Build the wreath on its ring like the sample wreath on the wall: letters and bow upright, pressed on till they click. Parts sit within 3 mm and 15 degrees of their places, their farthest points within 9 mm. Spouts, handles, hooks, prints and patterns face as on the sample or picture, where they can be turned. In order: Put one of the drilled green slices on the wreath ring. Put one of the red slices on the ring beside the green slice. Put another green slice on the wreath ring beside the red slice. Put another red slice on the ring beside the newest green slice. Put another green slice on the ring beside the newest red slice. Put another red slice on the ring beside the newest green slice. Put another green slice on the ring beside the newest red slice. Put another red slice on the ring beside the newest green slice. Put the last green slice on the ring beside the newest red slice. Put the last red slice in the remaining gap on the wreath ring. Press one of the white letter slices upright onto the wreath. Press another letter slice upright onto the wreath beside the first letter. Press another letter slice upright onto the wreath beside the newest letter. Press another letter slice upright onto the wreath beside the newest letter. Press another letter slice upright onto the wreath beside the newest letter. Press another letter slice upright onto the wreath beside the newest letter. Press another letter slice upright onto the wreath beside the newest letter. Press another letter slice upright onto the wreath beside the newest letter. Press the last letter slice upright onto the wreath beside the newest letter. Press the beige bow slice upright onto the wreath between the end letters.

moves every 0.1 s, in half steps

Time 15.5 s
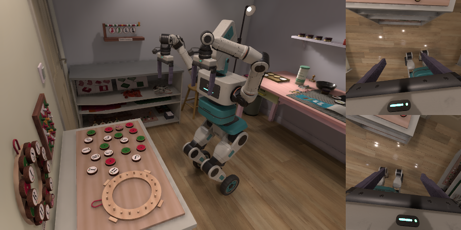C529 R493619578500600500447500585128e512568648 L543605504500600500447500584128e614564502

hold
R500496500 L500496500
R500488500e500488500 L500488500e500488500
R500478500e500476500 L500478500e500476500
R500468500e500466500 L500468500e502466499
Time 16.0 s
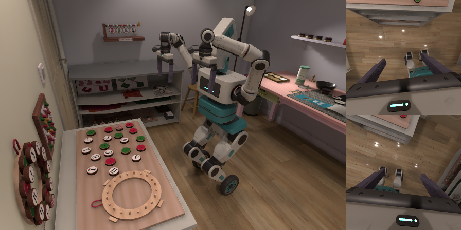C529 R493616578500600500447500585128e513566648 L543601504500600500447500584128e614561502

R500460500e500462500 L500460500e500460500
R500450500e501458497 L500450500e496458502
R500452500e501458497 L500452500e496458502
R500454500e501458497 L500456500e498458501
R500458500e500458500 L500458500e500458500
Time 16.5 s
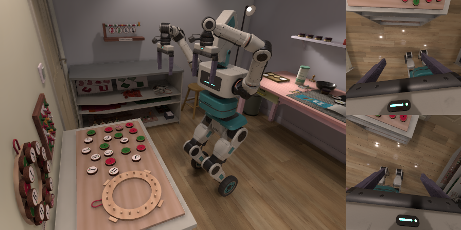C529 R493603578500600500447500585128e513555648 L543588504500600500447500585128e613550502

R500460500e500458500 L500458500e500458500
R500460500e500458500 L500458500e500458500
R500458500e500458500 L500458500e500458500
R500460500e500460500 L500460500e502458499
R500460500e500460500 L500460500e500460500
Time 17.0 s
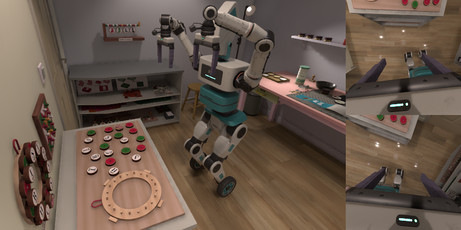C529 R493592578500600500447500585128e513543648 L543577504500600500447500585128e613539502

R500460500e500460500 L500460500e500460500
R500462500e500460500 L500462500e500460500
R500462500e498460501 L500462500e500460500
R500460500e500460500 L500460500e500460500
R500460500e500460500 L500460500e500460500
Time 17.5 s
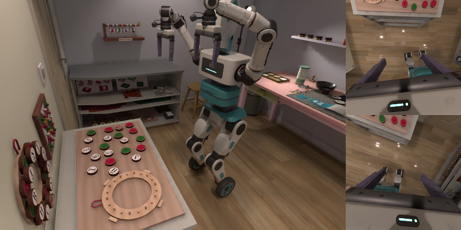C529 R493581578500600500447500585128e513532648 L543566504500600500447500584128e613527502

R500460500e500460500 L500460500e500460500
R500460500e500460500 L500460500e500460500
R500462500e500460500 L500462500e500460500
R500466500e499460503 L500466500e501460497
R500474500e497464503 L500476500e505464496
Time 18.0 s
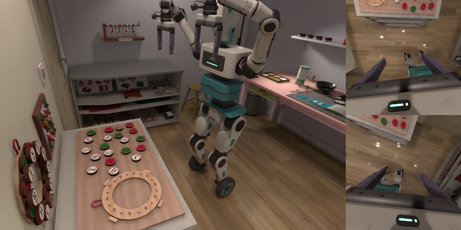C529 R493570578500600500447500584128e513521648 L543555504500600500447500584128e613516502

R500486500e497478503 L500486500e503478497
hold
hold
hold
hold
hold
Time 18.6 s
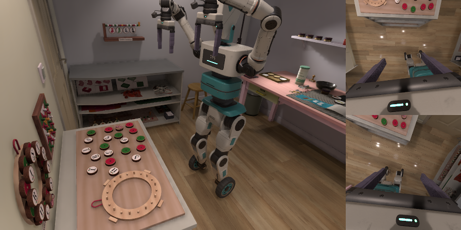C529 R493570578500600500447500585128e512518648 L543555504500600500447500584128e614514502

B500500504
L500500500 B500500510
B500500519
B500500527
B500500535
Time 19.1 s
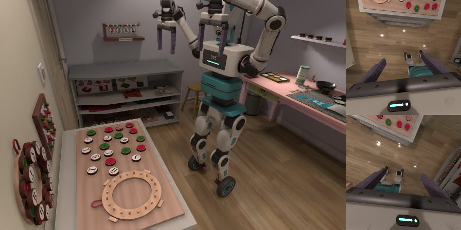C529 R494569571500600500441500581128e510518644 L550555500500600500441500581128e619514503

L502500499 B500500542
R501500497 B500500549
B500500555
B500500561
B500500566
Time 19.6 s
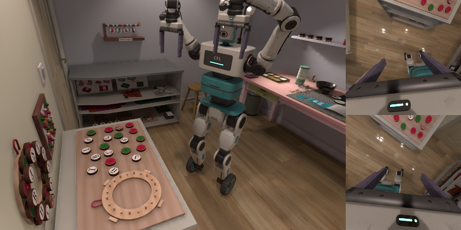C529 R502570549500600500426500567128e503518625 L571555492500600500426500567128e637514508

L502498499 B500500571
B500500575
B500500578
B500500580
B500500581
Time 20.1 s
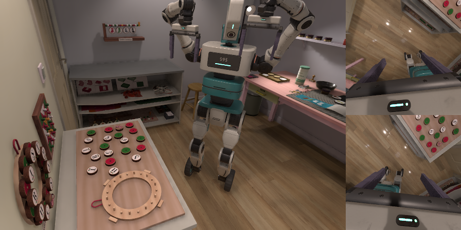C529 R520570522500600500410500543128e499518596 L603554487500600500409500542128e661514522

B500500582
B500500582
B500500581
B500500579
B500500577
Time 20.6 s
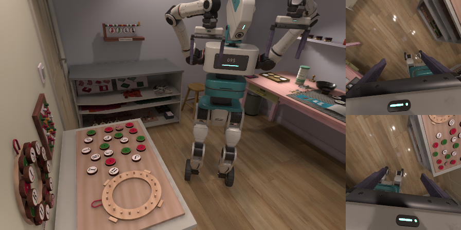C529 R547569501500600500401500513128e505518565 L637554493499600500401499513128e682514544

B500500574
B500500569
B500500564
B500500559
B500500553
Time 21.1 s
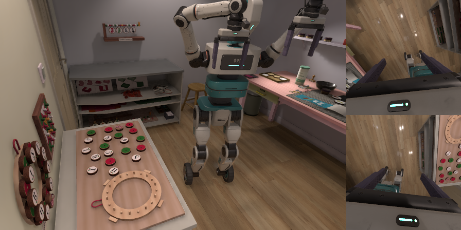C529 R573569491500600500401500488128e516518541 L661554505500600500401499488128e693514566

B500500547
B500500540
L497500499 B500500532
B500500524
R497500499 B500500516
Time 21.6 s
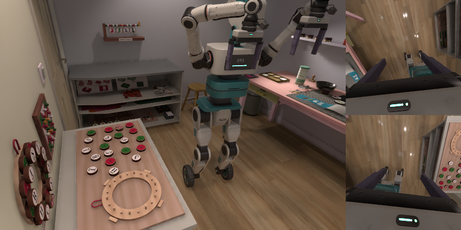C529 R586569488500600500403500475128e525518530 L672554514500600500403500475128e696514579

B500500508
R498500501 B502500500
R498500501 B508500492
B516500485
B525500477
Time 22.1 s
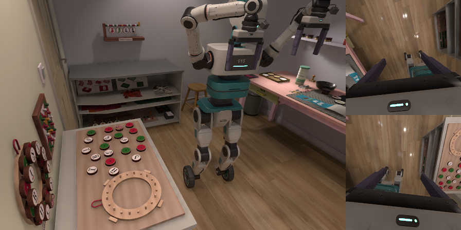C529 R585569485500600500403500478128e525518527 L672554508500600500403500478128e697514575

R500502496 L499502494 B532499470
B539498463
B546498458
B552498452
R499502498 B556497447
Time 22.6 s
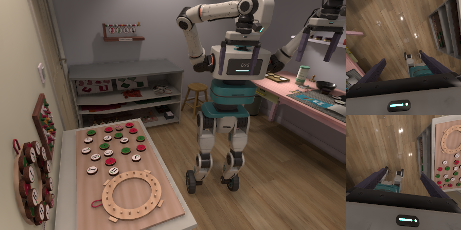C529 R571569465500600500400500493128e519518517 L661554474500600500400500493128e696514539

B561497442
R496500500 L496500500 B565497439
B567496436
B569495435
B570495434
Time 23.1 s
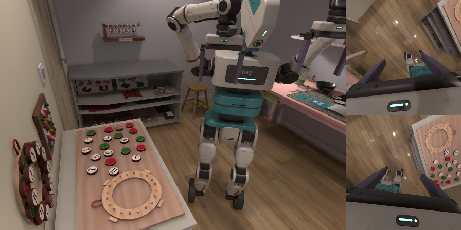C529 R545569439500600500402500517128e507518503 L634555427500600500402500517128e685514483

B570496434
B569496434
B567496436
B564496439
B561497443
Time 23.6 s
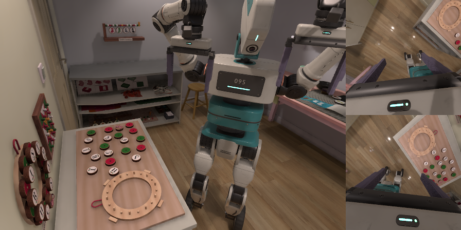C529 R516570422500600500408500539128e492518492 L600555390500600500408500539128e659514429

B556497447
B551498452
B545498457
B538499464
B531499471
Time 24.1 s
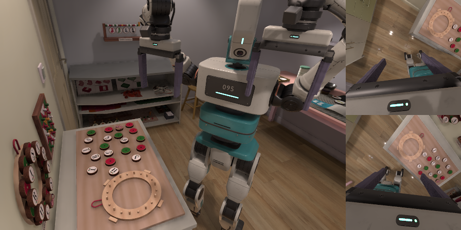C529 R489570413500600500417500555128e480518486 L566555366500600500417500555128e633514395

R503498501 B524499477
B516500484
R503500501 L503500501 B508500492
hold
L505498502
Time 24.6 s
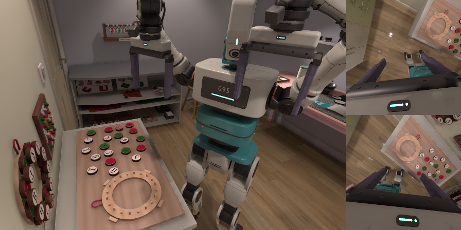C529 R484569412500600500419500558128e476518485 L559555362500600500419500558128e624514386

hold
R499500498
hold
hold
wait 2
R502502499
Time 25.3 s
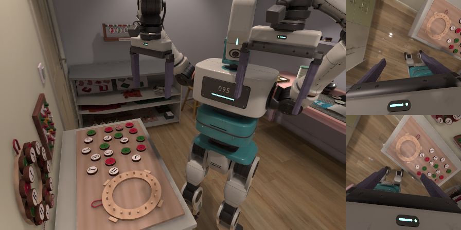C529 R484569412500600500419500558128e476518484 L559554362500600500419500558128e625514386

R507506495498500496500
R514510492499500492500
R518514487497502488500
R524518485497502484500
R531522482496502480500
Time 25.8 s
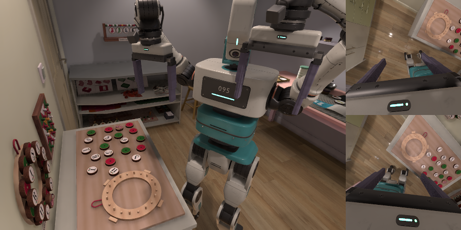C529 R489573408510599498420510559128e474520483 L559554362500600500419500558128e625514386

R539524478495504478500e472526491
R547526477495504474500e467532489
R552524475496506467500e467534489
R558520474496508462500e465538489
R561516475496512460500e463544490
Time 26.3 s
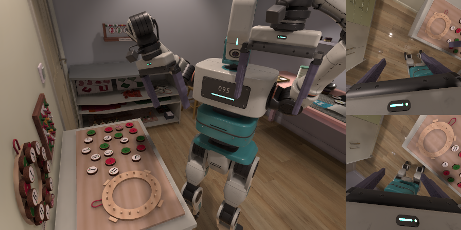C529 R503579402538592492430534563128e465529480 L559555362500600500419500558128e625514386

R564510476497514458500e462548493
R566502475499516452500e462552493
R563492474501518449500e461558496
R558482474504522446500e461562500
R552474475507524442500e462566504
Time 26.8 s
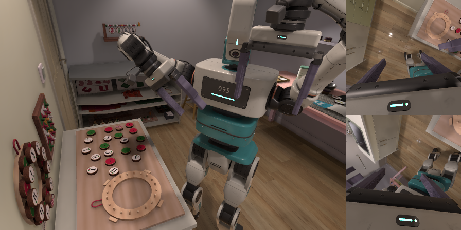C529 R520578395574566483465558573128e455543479 L559554362500600500419500558128e625514386

R543466474511528441500e464572507
R529458472514530439500e466574513
R513450470517532435500e469576518
R495448469521534434500e472578526
R475450467525534432500e477580528
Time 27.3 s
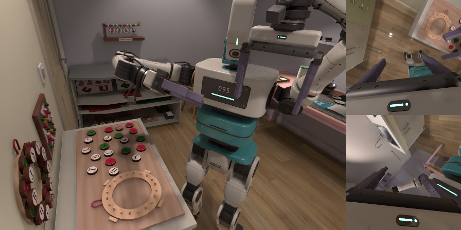C529 R524565387591519464523548585128e446563483 L559554362500600500419500558128e625514386

R457452467528534431500e482576534
R437460467532536429500e486574543
R420472468535536430500e491570548
R405486468536534429500e497568552
R393502471538534428500e501562552
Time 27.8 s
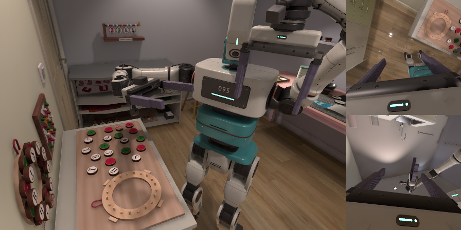C529 R503558378572479434565489575128e443582494 L559554362500600500419500558128e625514386

R385520477541534429500e505554557
R380538486542534431500e509544564
R379554494542534431500e513540569
R383570502544534432500e516530565
R389586510545534434500
